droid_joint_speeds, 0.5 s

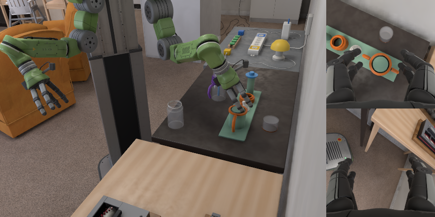R joints 56 -53 65 97 91 -140 21, 326 -302 989, 45 37 -82, 89 -26 37, 126, tips 18 -74 147, 18 74 147, -18 74 147, -18 -74 147. L joints 8 1 19 93 111 120 -75, 512 376 947, 17 50 -85, 95 -32 0, 90, tips 18 53 147, 18 -53 147, -18 -53 147, -18 53 147. Torso joints 799. Base. Camera 1322 -171 1516, -81 23 -53, 31 95 -7

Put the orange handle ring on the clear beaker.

[0.00, 0.00, 0.00, 0.00, 0.00, 0.00, 0.00, 0.00, 0.000, 0.000, 0.000, 0.000, 0.000, 0.000, 0.000, 0.000, 0.000, 0.000, 0.000, 0.000, -0.01, 0.02, -0.12, -0.08, 0.11, -0.22, 0.21, 0.29, 0.000, 0.000, 0.000, 0.000, 0.000, 0.000, 0.000, 0.000, 0.000, 0.000, 0.000, 0.000, 0.000, 0.000, 0.000, 0.000]
